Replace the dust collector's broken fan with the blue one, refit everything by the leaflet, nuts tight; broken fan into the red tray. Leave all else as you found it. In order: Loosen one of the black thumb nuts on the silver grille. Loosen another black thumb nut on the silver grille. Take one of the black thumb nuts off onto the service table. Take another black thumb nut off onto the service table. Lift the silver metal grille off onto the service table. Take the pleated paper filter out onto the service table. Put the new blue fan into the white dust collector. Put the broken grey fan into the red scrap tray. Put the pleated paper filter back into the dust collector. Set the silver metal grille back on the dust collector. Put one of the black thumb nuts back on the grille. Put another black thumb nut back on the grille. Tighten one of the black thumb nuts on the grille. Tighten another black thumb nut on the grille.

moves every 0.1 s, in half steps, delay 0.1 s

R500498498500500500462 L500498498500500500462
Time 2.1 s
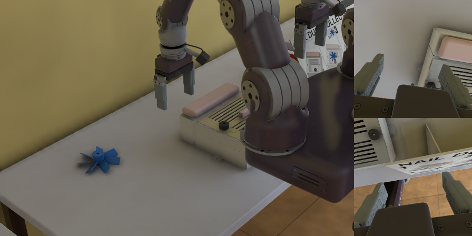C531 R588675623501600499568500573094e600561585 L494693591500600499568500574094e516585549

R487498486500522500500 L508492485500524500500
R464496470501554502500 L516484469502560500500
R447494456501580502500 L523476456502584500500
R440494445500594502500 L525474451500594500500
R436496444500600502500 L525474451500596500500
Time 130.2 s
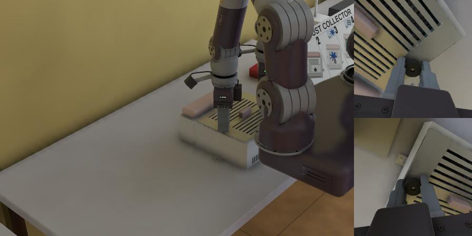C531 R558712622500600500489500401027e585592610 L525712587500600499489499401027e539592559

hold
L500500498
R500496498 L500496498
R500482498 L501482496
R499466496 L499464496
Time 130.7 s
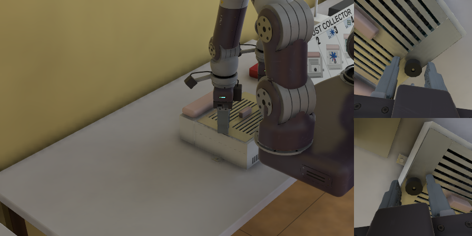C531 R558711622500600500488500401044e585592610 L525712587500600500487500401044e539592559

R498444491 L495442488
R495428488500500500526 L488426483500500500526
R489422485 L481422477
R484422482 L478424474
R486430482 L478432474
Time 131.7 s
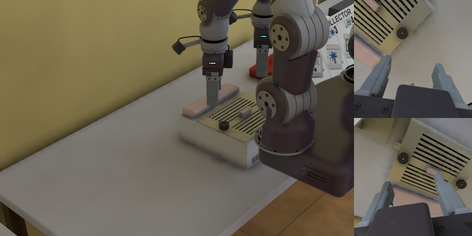C531 R554684617500600500488500401070e603581601 L518685579500600501487501401070e548581536

hold
hold
hold
hold
hold
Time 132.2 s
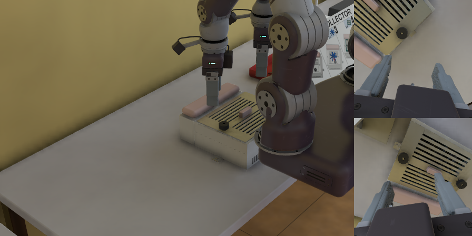C531 R554684617500600500488500401070e603581601 L518685579500600500487500401070e547581537

hold
hold
hold
hold
hold
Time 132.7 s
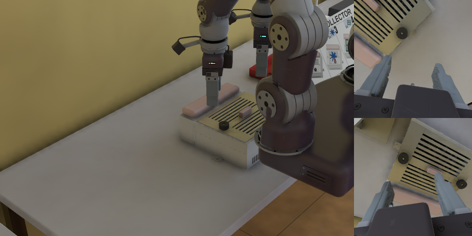C531 R554684617500600500488500401070e603581601 L518685579500600500487500401070e547581537

done
